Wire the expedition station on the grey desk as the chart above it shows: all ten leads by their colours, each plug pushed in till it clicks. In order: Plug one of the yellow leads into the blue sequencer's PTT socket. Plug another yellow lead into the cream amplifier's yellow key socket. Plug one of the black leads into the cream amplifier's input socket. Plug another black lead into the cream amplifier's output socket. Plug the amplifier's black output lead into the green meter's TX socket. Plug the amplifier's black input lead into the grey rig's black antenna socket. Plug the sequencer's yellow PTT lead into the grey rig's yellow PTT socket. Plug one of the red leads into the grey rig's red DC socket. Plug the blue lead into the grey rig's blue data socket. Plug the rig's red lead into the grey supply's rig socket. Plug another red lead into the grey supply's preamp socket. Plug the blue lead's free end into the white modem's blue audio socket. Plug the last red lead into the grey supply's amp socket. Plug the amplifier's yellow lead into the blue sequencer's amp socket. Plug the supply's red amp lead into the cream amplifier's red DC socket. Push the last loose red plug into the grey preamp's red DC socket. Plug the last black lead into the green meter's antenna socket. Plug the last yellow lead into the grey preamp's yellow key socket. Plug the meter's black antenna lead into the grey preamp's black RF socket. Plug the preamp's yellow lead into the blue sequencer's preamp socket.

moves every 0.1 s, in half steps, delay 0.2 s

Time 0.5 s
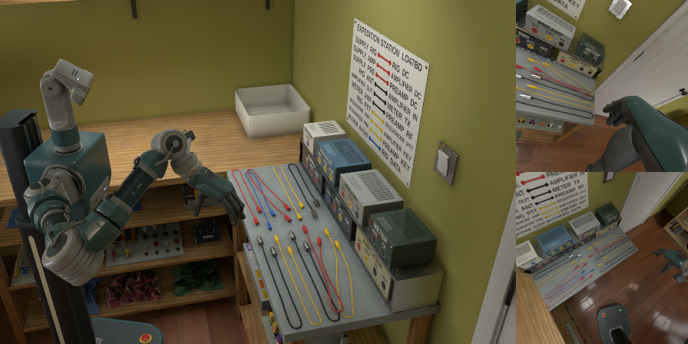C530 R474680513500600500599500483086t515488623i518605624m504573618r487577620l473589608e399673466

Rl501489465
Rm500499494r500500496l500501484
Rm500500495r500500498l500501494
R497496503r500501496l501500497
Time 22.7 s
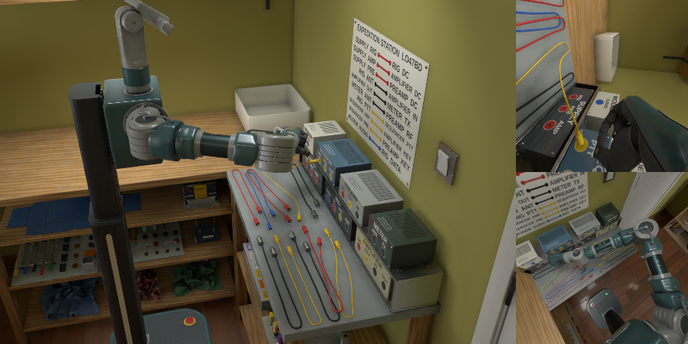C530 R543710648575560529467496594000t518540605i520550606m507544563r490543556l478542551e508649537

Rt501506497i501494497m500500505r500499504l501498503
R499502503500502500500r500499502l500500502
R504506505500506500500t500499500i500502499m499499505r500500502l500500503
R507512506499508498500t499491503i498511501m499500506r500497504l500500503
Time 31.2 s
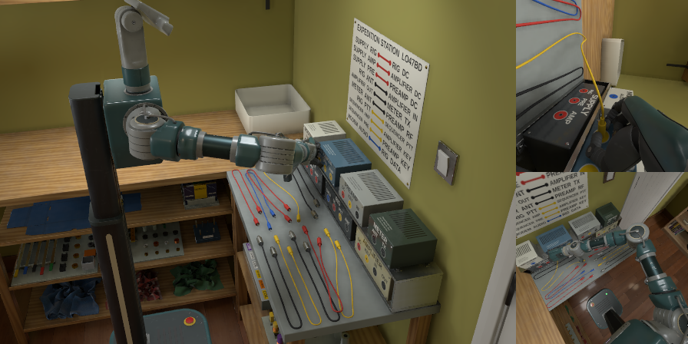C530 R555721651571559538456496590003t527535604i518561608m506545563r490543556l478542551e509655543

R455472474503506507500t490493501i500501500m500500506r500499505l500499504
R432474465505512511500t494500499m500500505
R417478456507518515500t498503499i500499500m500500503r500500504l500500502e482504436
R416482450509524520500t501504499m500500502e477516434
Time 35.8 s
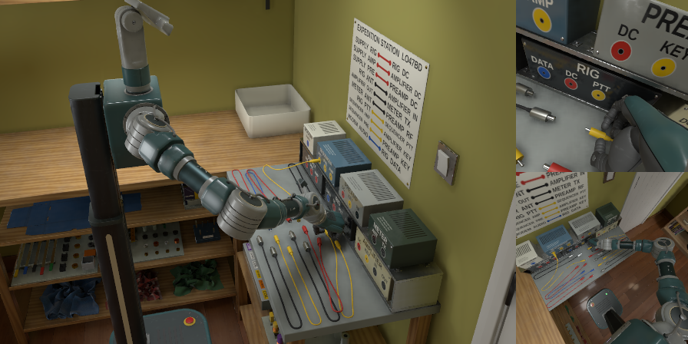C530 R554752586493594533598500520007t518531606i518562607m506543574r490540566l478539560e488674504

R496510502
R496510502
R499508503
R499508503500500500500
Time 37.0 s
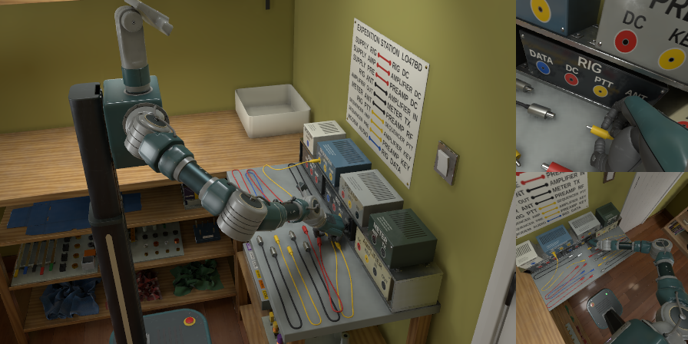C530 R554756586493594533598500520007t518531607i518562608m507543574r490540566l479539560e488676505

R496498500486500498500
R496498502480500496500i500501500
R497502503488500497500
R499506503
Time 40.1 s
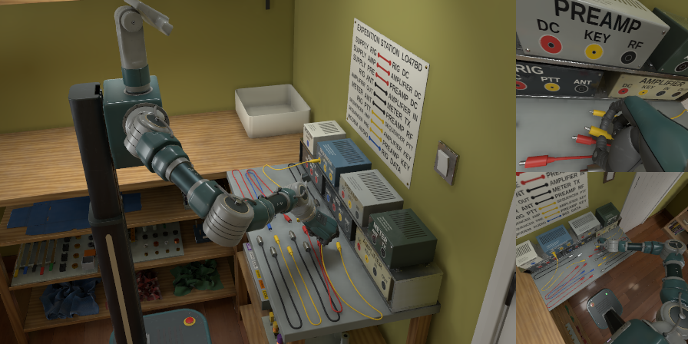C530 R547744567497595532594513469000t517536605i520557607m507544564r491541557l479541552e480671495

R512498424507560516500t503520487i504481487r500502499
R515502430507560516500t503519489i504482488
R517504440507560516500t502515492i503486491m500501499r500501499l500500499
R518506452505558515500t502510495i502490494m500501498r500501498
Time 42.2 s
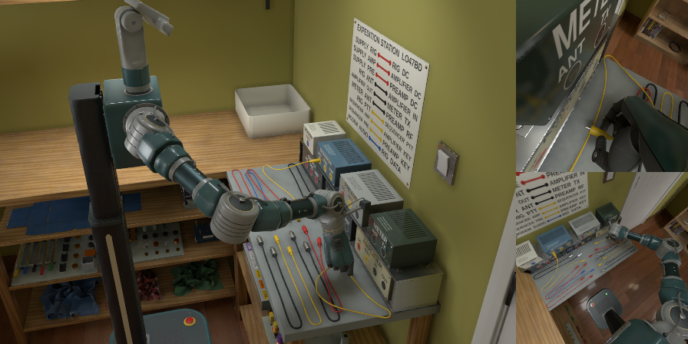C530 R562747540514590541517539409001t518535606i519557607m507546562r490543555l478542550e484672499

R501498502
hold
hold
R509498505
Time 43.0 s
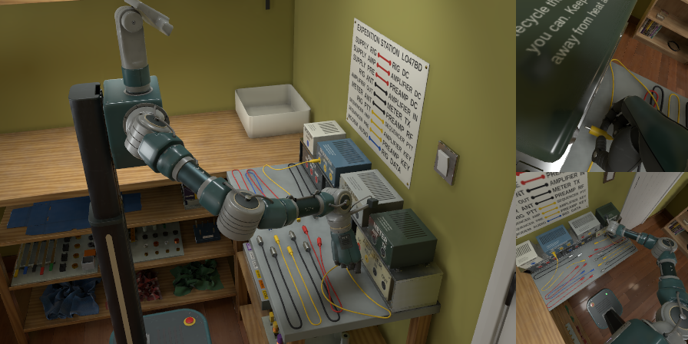C530 R567747542516590540516538409001t518535606i519557607m507546562r490543555l478542550e487673503

R506498504
Rt501510495r499500501l500500501
Rt502513494i502488493
Rt502515492i502486491
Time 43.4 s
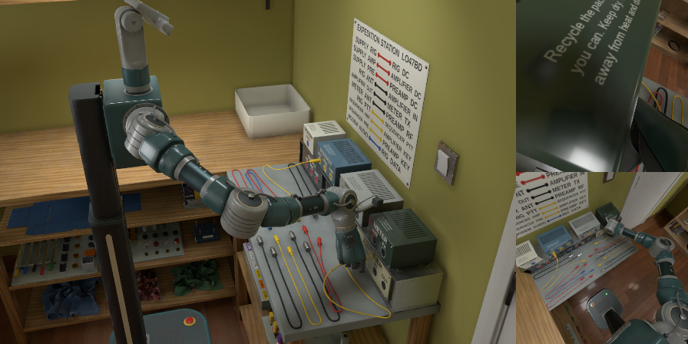C530 R570747543515590541515538409001t518535606i519557607m507546562r490543555l478542550e489673506

Rt503517491i503484490
R501496502499502498500t504519488i504482487
R504496505499504498500t504520487i503481486
R508496507500506500500t504521487i504480486
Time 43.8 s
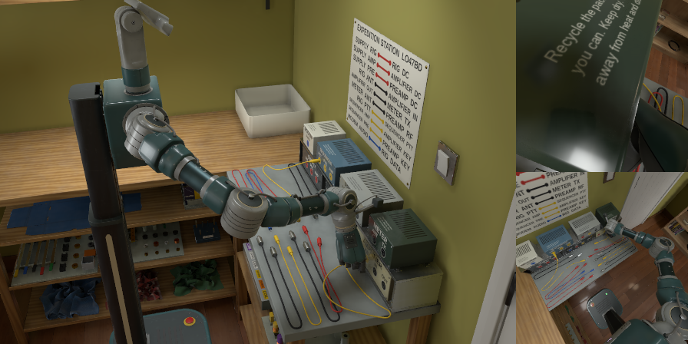C530 R570747543516590540515538409000t517536605i519557607m507546562r489543556l478542551e489673506

R512496508500508500500
R515494509499508498500
R517494508501506497500
R517494510502504499500
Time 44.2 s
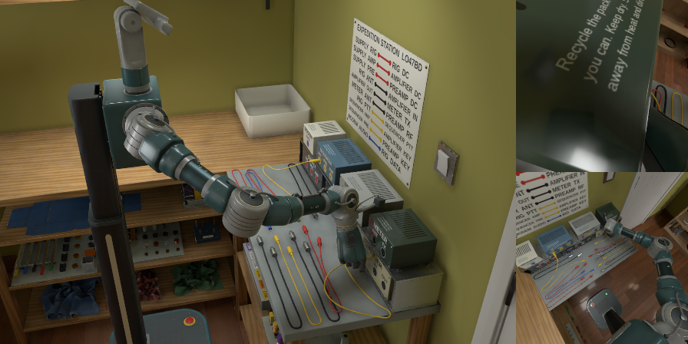C530 R571747543517590539510538408000t516536605i519557607m507546562r489543556l478542551e490674508

hold
hold
hold
R504496505t503511495i502489494
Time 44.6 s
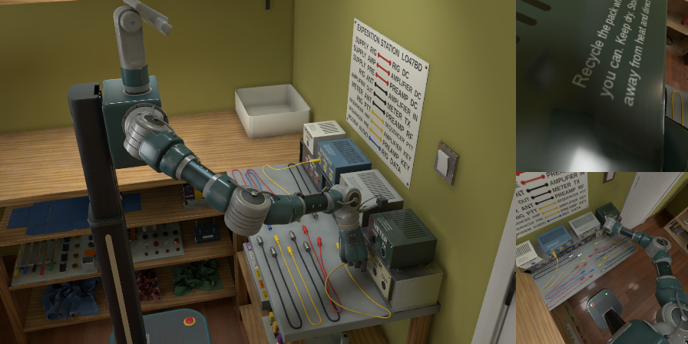C530 R573747543518590539507538408000t515537605i519557607m507546562r489543556l478542551e491674510

R500496504t501500500i500499500
R497496503t500499500i500501500
R497498503t500498500i500501500
Rt500497501i500501500
R495498502t500497501i500501499
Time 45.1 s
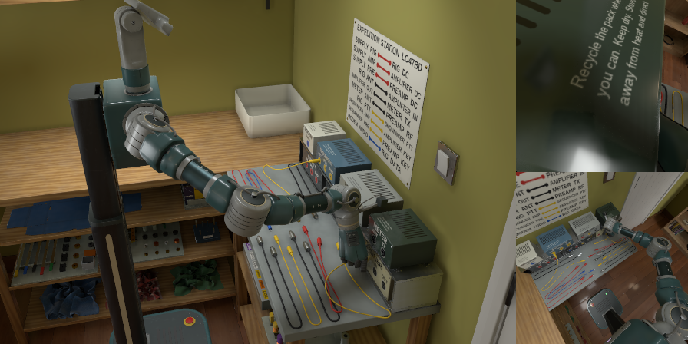C530 R573746543519590539508538408002t515535605i518560608m507546562r489543556l478542551e491674509

R490490498t501495501i499505499m500499504r500498503l501498502
R482484495500498500500t502498500i500504499m500499505l501498503
R466474493497490499500t502494501i499509500m500500506r501497504l501497504
R448468497496480500500t501489500i499511500m500500506r500499506l501499505e474476457
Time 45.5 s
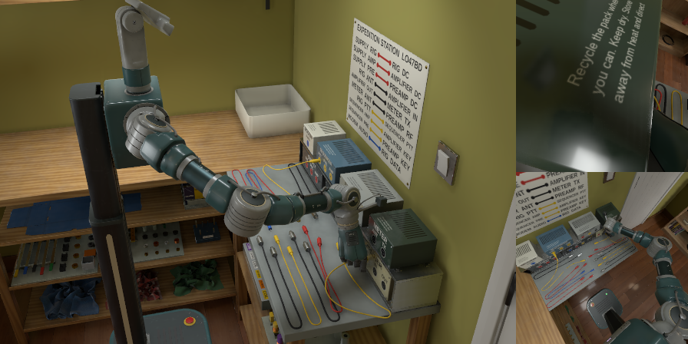C530 R572745543518590539508539408008t515531606i518563607m507545564r489542558l478541552e490674508

R429468508496464502500t499485503i498514503m500500505e466472449
R418472523496452502500t498484509i498515511m500499504r500500504e463474451
R420476547495446502500t499485515i499513517m500499503l500500502
R432480572495442502500t500486514i499512513r500500502
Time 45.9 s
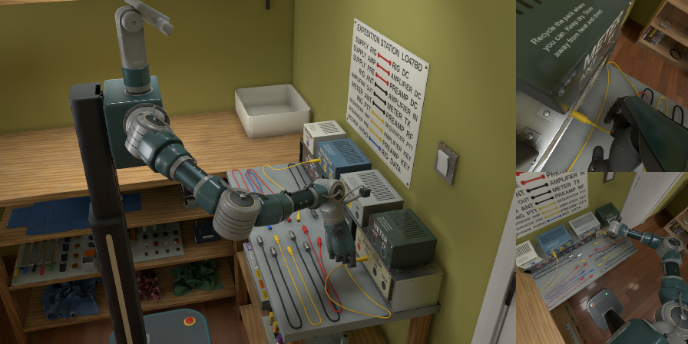C530 R559739544510591540527536411028t516518608i516577609m507545571r490540564l479539558e484669499

R447486596497440503500t502492508
R460486610497440503500
R464486615494442501500t499499501
R463486618491442500500e543506551
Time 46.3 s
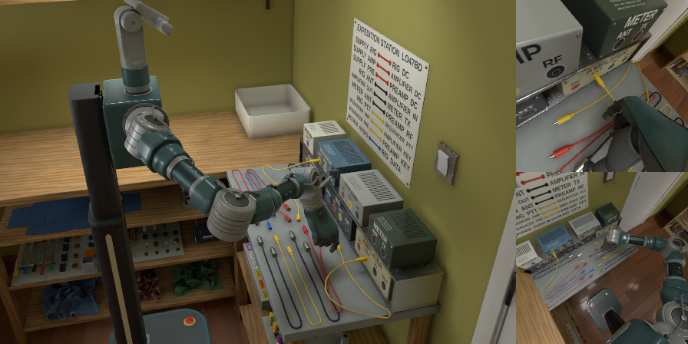C530 R545735561492593537562534429050t516502624i515592625m507544574r490540566l478539559e482667496

R463486618488440499500e546504558
R464486619486438498500t500499500e548504568
R465488619483438497500e551500580
R472490618481440493500
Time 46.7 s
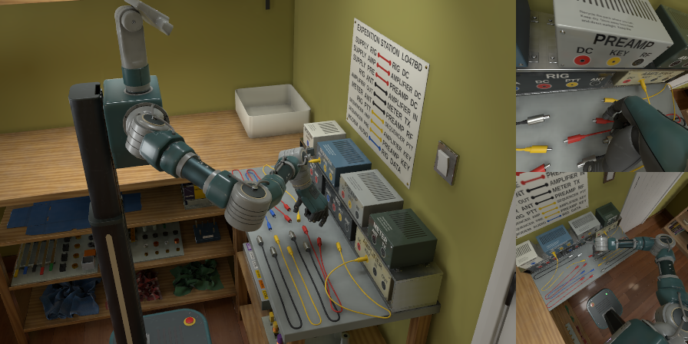C530 R537733586478595522587529461051t515502625i515592625m507544574r490540566l478539559e491669507

R484500615478446490500
R498512613476452486500
R517524606476462485500
R527536595478470486500e519504616
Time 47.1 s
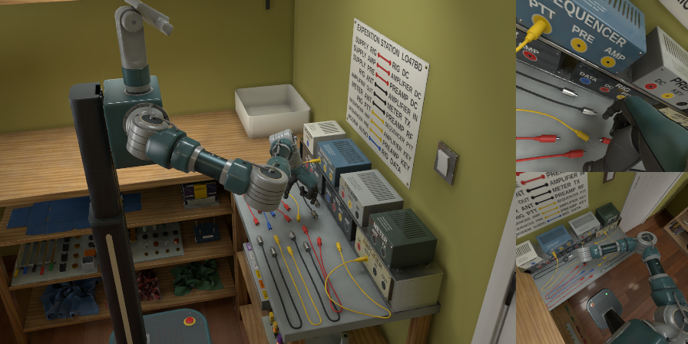C530 R533732610479598497598521498052t515501625i515592625m507544574r490540566l478539559e502670527

R528540573484480488500
R524536548490488492500
R513530525496494495500
R508520507498498496500
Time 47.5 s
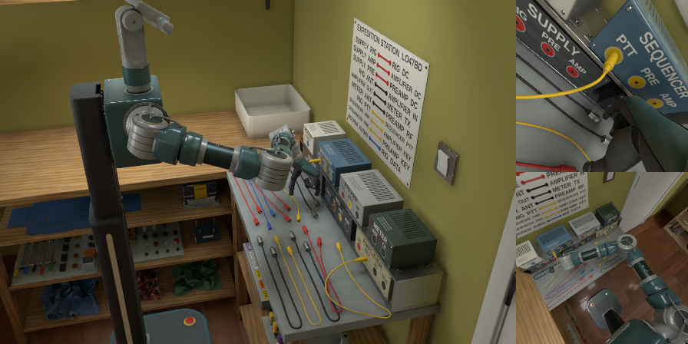C530 R539740628490597478598514516052t515501625i515592625m507544574r490540566l478539559e507671552

R503510501
hold
hold
hold
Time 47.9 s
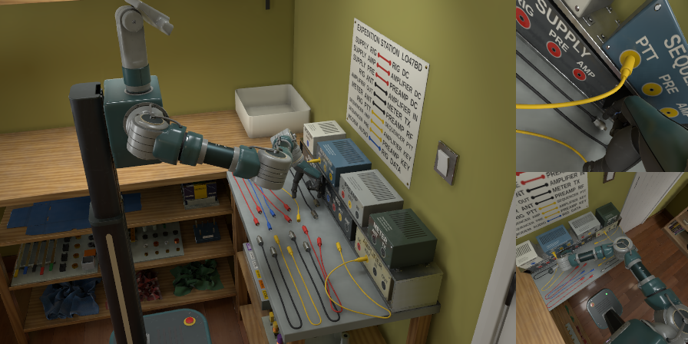C530 R541744630492597477598512518052t515501625i515592625m507544574r490540566l478539559e506673557

R503506501
R508512499
R508518499
R504522500
R501520502
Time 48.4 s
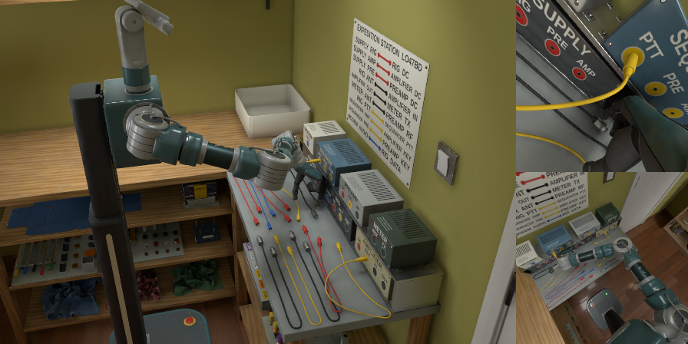C530 R543746630492597477598512517052t515501625i515592625m507544574r490540566l478539559e506674557

R498516501
R485508500
R473502499
R470500496
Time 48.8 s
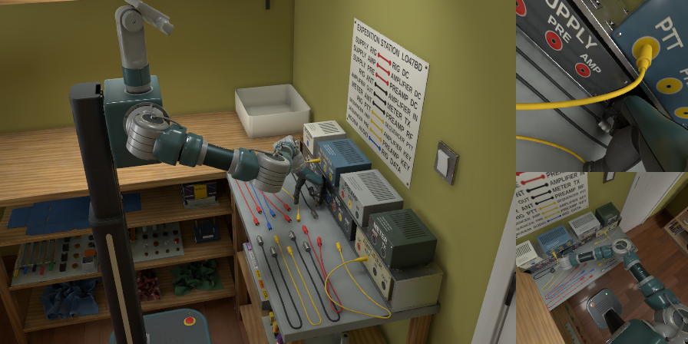C530 R543750629492597477598512517052t515501625i514592625m507544574r490540566l478539559e505676558

R469500494i501500501
R469500494e500498491
R472500495t500502500i501496500e501496493
R482498499497500499500t500504500i500495500
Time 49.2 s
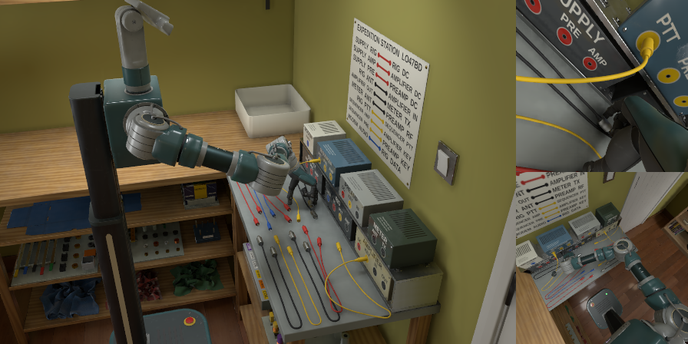C530 R537750629492597477598512518053t515501625i515594625m507544574r490540566l478539559e505677556

R495496502492498497500t501515501i501484501m500500498r500500498l501500498
R502496504491498495500t502529497i502471498m500500497r500500497l501500497
R503496503491500495500t502531495i503469496m500500497
R503498501491500495500t502529493i503472493m500500497r500500497l501500497
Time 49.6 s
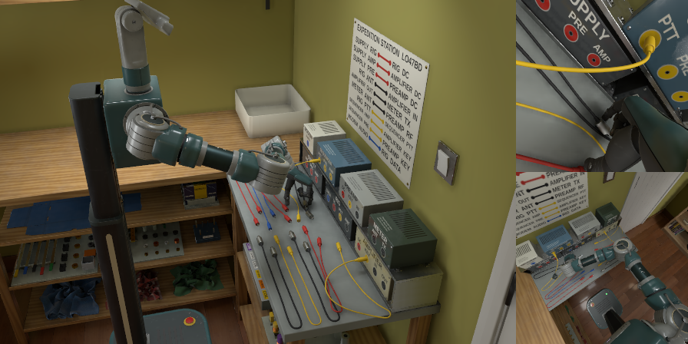C530 R534749628494596474598511518038t516510625i515583626m507544573r490540565l479539558e505677556

R503500501491498495500t501514495i501487495m500500497r500500497
R503502501491498495500t500501499i500499499m500500497l500500498
R504504498489498496500t500493502i499507502m500500497r500500497l500500498
R504506498489498494500t500488503i499513503m500500497r500501498l500501498
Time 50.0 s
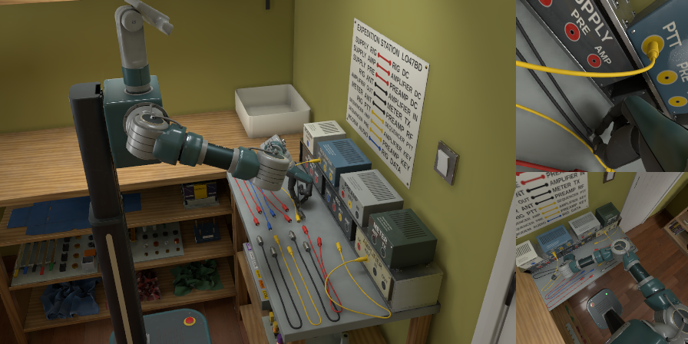C530 R536749628498595468598508518000t517538620i518556621m507544569r490540561l479539555e505676559

R504506498490500493500t499484503i498516503l500501499
R504502498491500495500t499485502i499515502m500500501r500501500l500501501
R503498501491498495500t499491501i499508501r500501501
R503496501491498495500t499482500i499515497m500500508r500499507l500499506
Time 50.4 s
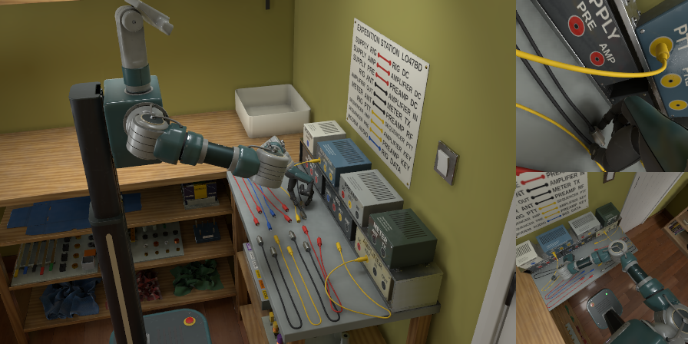C530 R537750627501592461598506518018t516524623i516570624m507544566r490541559l479540553e505676563

R503496501491498495500t499489495i499506488
R503498503490498493500t500498486i500499483
R502498504490500493500t501507484i501493487
R502496504491500495500t501509488i501491494
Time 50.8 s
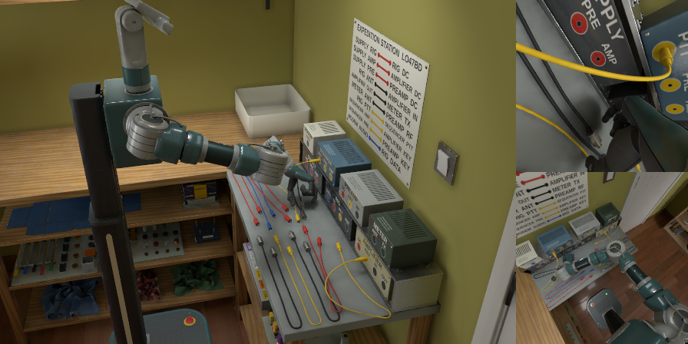C530 R538749627505589455598504519038t515509621i515581617m507544573r490540565l478539559e505676565

R501496502491498495500t501511495i501491499
R501498502491498495500t501510498i501495500
R502500504493498494500t500503500i500496500
R501498502i500498500
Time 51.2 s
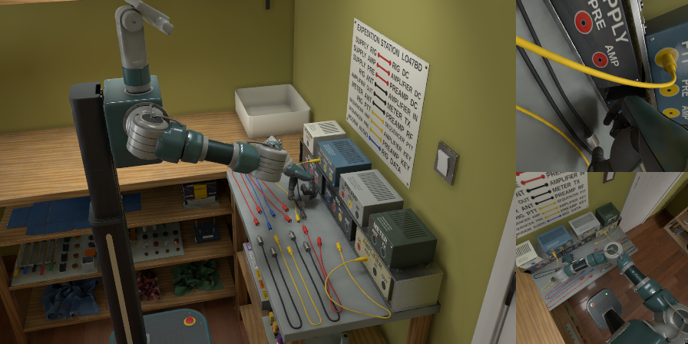C530 R539749627509585449598502520021t517521607i517570608m507544574r490540566l478539559e504676569

R498498501497500499500t500499500
Rt500503500
Rt500502499i500497499
Ri500499500
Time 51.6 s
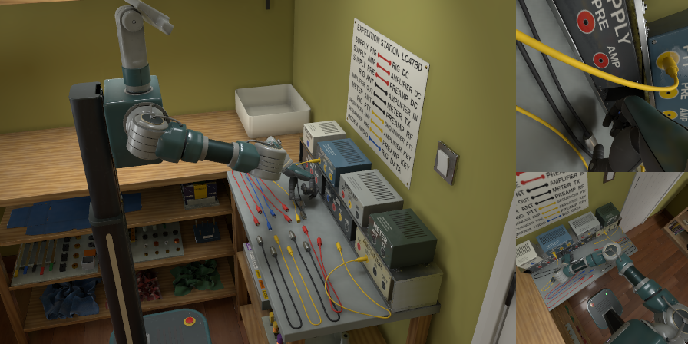C530 R540749627511584446598500520017t517523607i517568608m507544574r490540566l478539559e504676571

R496502500490504502500t500502499i500498499
R495504498479506503500t501501500i500501500
R496504500473508503500
R496504500471508504500
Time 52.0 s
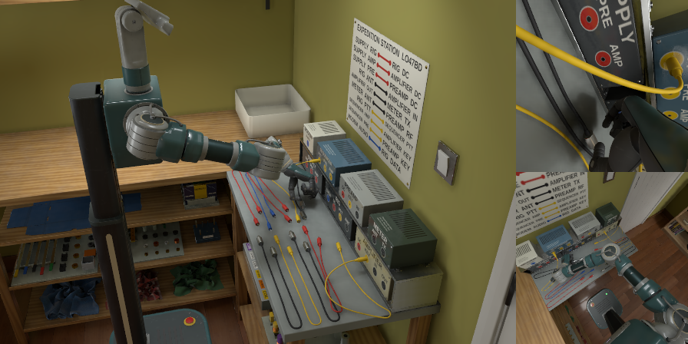C530 R539749627509581442598503518014t517526606i517566607m507544574r490540566l478539559e503676573

R493504499471508504500e475522551
R492504497471508504500e469528544
R495504498479506503500
R497506499489504500500e480520520
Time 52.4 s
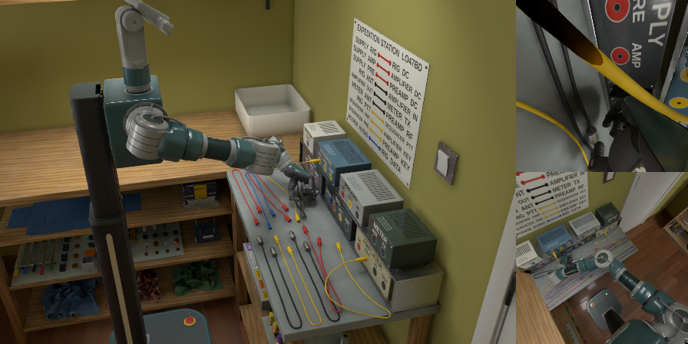C530 R538749626502567426599509511014t518526606i517567607m507544574r490540566l478539559e499679583

R497508499
R497512497
R498510501e490516502
R498510501e489520500
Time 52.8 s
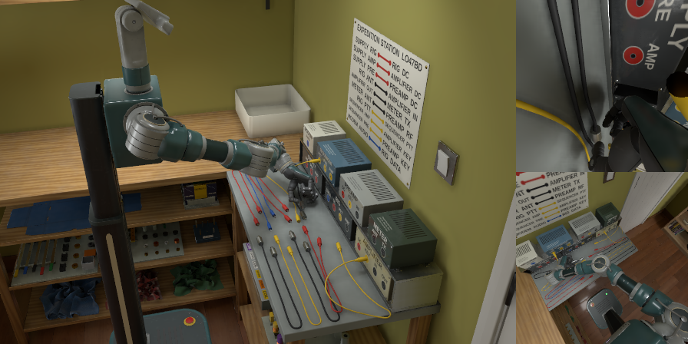C530 R538751625499561421599511508014t518526606i517567607m507544574r490540566l478539559e495683588

R498510501e490518502
R497510499e490514502
R497510499e490514502
R498510501e491514504
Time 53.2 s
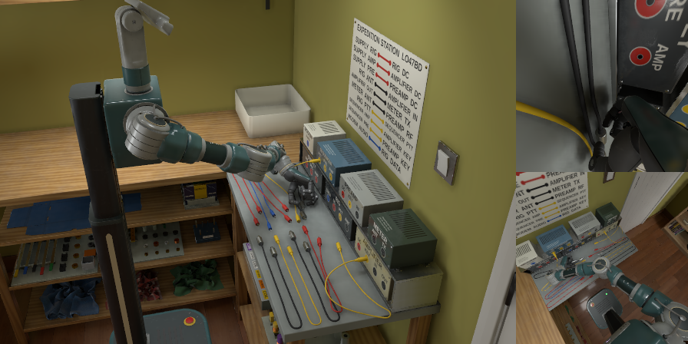C530 R538753625499561421599511508014t517526606i517567607m507544574r490540566l478539559e493687588

R497498499e501498502
Rt501500501i500501501
hold
hold
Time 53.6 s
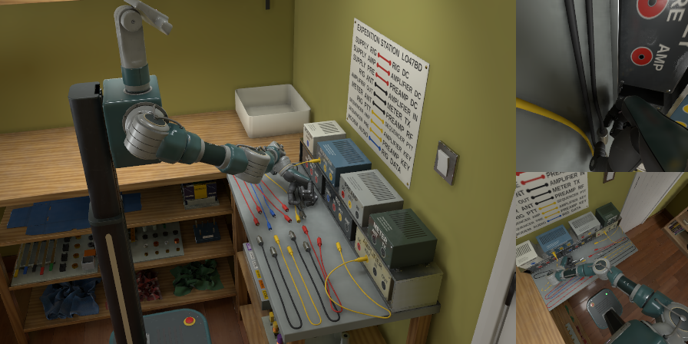C530 R538753625500561421599511508014t517526606i517567607m507544574r490540566l478539559e492688588

R497500499t501500501
hold
hold
hold
Rt501503500i500496500
